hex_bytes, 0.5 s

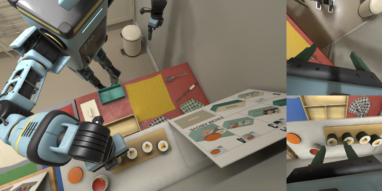R -72 516 -42, 13 97 -22, 86 0 52, 57. L 99 732 701, 0 100 -1, 45 1 89, 110. Base. Camera 964, 4 94 33, 100 -4 0

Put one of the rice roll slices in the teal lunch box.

7F17E887B800800800821800800800800800800000800800800
